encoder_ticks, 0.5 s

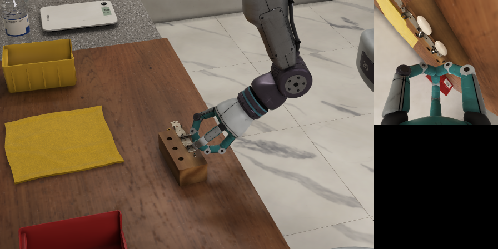R joints 10 69 133 -73 -120, 465 -70 63, 76 -13 -63, -16 91 -39, 0, tips 0 -6 108, 5 3 107, -5 3 107. Torso joints 682. Camera 735 823 762, -23 -79 -57, -96 28 -1
2161,2835,3558,1220,680,0,0,-6,108,5,3,107,-5,3,107,682

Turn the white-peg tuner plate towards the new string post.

2218,2676,3492,1617,441,5,0,-10,112,9,5,111,-8,5,111,682
